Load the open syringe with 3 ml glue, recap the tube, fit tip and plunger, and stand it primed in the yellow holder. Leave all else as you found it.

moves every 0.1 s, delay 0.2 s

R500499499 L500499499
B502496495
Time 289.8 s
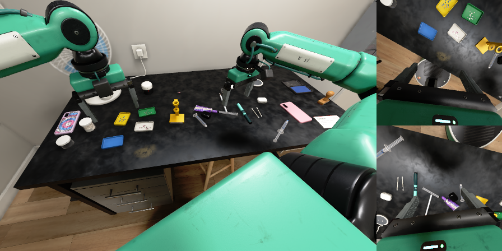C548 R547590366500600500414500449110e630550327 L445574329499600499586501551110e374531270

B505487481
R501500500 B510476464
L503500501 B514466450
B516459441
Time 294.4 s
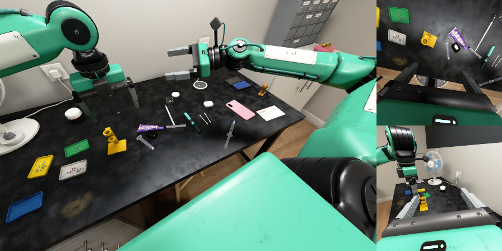C548 R481551366401510504503489599110e624549334 L445574329499600499586501551110e374530270

R507496543454526520500
R512505543454526520500e493506507
R517515543454526520500e495501506
R522523541454529521500
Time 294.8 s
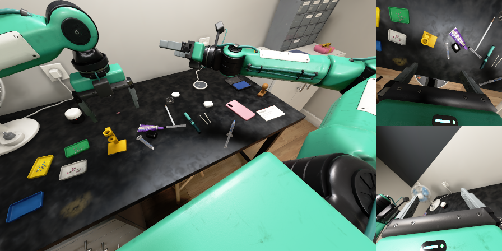C548 R483548385409496541531559575110e622550336 L445574329499600499586501551110e374530270

R524532537452531522500
R520535531451530524500
R515532525452530526500e480494517
R510526519456529526500e479490517
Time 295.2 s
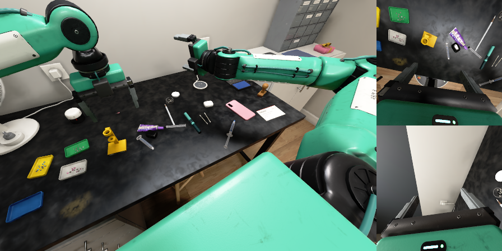C548 R492559403434512574520598501110e619551339 L445574329499600499586501551110e374530270

R508521512461528526500e480491515
R508518507464529525500e482492513
R507517502465531524500e482493513
R506516497468532523500e483494512
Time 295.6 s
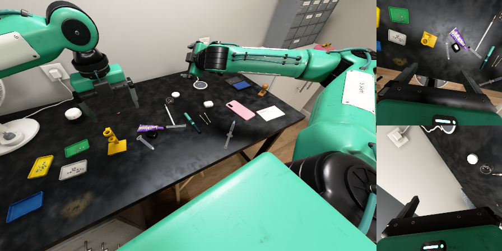C548 R497571410458542580468576443110e612548345 L445575329499600499586501551110e374531270

R506515493470533522500e483495511
R507512491472533520500e485495509
R508509489474534518500e487497508
R510507489477534517500e490499506
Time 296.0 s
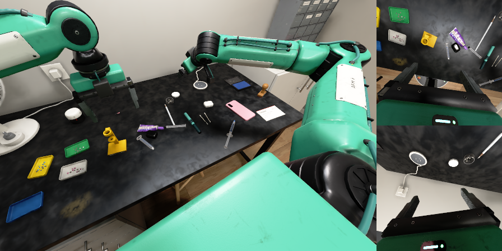C548 R500579409476568570420526446110e605546350 L445574329499600499586501551110e374530270

R512504490481533516500
R514502491483533515500
R514501492484534514500
R514500492486533512500
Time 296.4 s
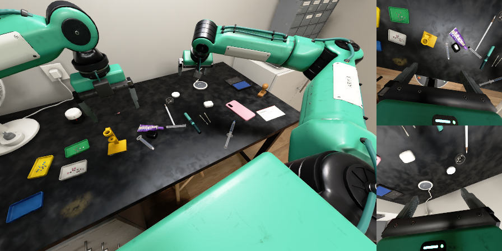C548 R505582405488584553401491491110e602545352 L445575329499600499586501551110e374531270

R514499492488531511500
R513498492488531510500
R513498492488530508500e498507502
R511498491489529507500
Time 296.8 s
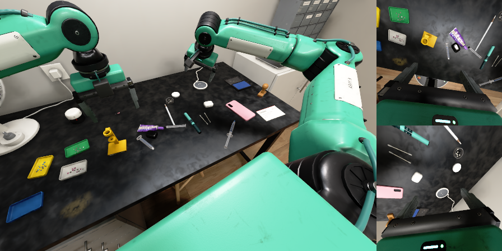C548 R512582402494592539413476543110e602546352 L445575329499600499586501551110e374531270

R510498491490527506500
R510496490491526506500
R510496491491524505500
R509496492492522503500e499504501
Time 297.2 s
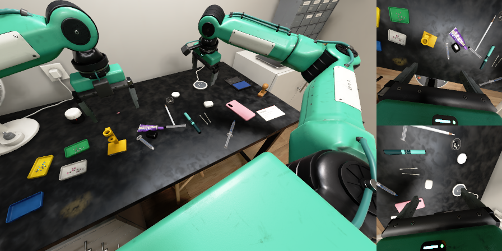C548 R517582399498597525443478579110e602548352 L445574329499600499586501551110e374530270

R507496492493521502500e498507502
R507496492493519502500
R507496492493517502500
R506496493494516501500
